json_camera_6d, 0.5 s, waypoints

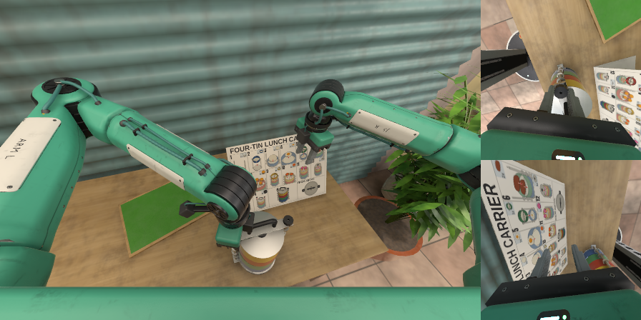R 214 -16 601, 0 67 74, 38 69 -62, 43. L -16 192 462, 0 66 75, 18 -74 65, 26. Base. Head 0 48. Camera 719, 0 -67 -74
{"right": {"position": [0.214, -0.016, 0.601], "rotation": [0.925, -0.283, 0.254, 0.380, 0.688, -0.618], "gripper": 0.043}, "left": {"position": [-0.016, 0.192, 0.462], "rotation": [-0.983, -0.136, 0.123, 0.183, -0.737, 0.650], "gripper": 0.026}, "base": [0.000, 0.000, 0.000], "head": [0.000, 0.836]}

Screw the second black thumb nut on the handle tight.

{"right": {"position": [0.214, -0.016, 0.601], "rotation": [0.925, -0.283, 0.253, 0.380, 0.688, -0.619], "gripper": 0.043}, "left": {"position": [-0.016, 0.189, 0.457], "rotation": [-0.998, 0.049, -0.043, -0.066, -0.748, 0.661], "gripper": 0.041}, "base": [0.000, 0.000, 0.000], "head": [-0.001, 0.836]}
